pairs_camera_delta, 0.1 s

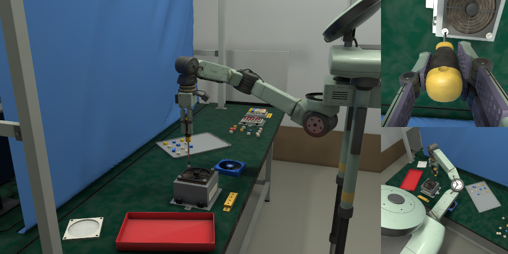R -8 2 1399, 2 95 31, -27 31 -91, 30. Base. Camera 712, -2 -95 -31

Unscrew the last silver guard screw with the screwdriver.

position x=+1 y=+0 z=+0 rotation rx=+0.5 ry=+26.6 rz=+8.8 grip=-9 | base forward=+0 left=+0 turn_left=+0.0
